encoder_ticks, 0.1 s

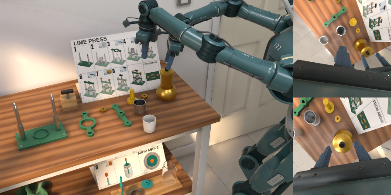R joints 104 10 -100 69 -84 77 -143, 576 -3 188, 23 8 -97, 37 -93 1, 62. L joints 109 9 -94 34 -82 100 -157, 631 152 296, 9 0 -100, -3 -100 -1, 0. Torso joints 401. Base. Camera 155 1408 993, 29 -78 -56, -94 -34 -1
3229,2162,909,2836,1096,2920,422,62,3283,2153,983,2436,1120,3189,264,0,401,0,0,2048

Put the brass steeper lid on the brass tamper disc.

3273,2204,929,2911,1115,2955,454,102,3283,2154,983,2437,1120,3188,265,0,401,0,0,2048
